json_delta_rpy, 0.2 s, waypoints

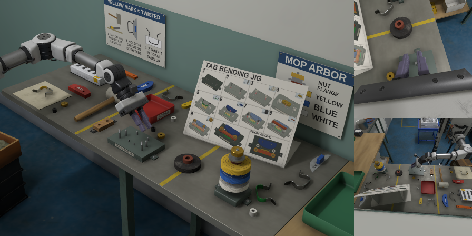R 727 -437 911, 12 -70 -70, -99 -17 0, 19. Base. Camera -86 -1632 1816, 54 67 -52, 79 -62 2

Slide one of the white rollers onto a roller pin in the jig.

{"arm": {"position": {"x": 0.0, "y": -0.4, "z": -0.3}}, "base": {"forward": -1.0, "left": -7.8, "turn_left": -0.1}}
